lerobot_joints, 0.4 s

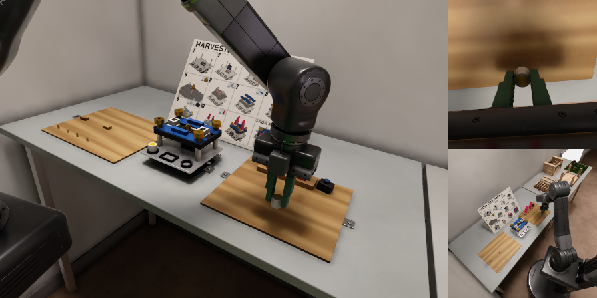R joints 51 50 81 0 49 -38, 351 -462 57, 0 -1 -100, -22 -98 1, 20. Torso joints 485. Base. Camera -116 -477 399, 85 24 -47, 31 -95 7
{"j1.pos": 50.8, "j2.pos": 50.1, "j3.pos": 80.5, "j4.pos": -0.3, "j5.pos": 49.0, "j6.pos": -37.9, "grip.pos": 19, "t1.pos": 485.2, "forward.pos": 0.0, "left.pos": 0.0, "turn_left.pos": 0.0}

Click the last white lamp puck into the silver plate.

{"j1.pos": 40.7, "j2.pos": 43.8, "j3.pos": 91.4, "j4.pos": -0.1, "j5.pos": 44.6, "j6.pos": -27.9, "grip.pos": 0, "t1.pos": 485.2, "forward.pos": 0.0, "left.pos": 0.0, "turn_left.pos": 0.0}
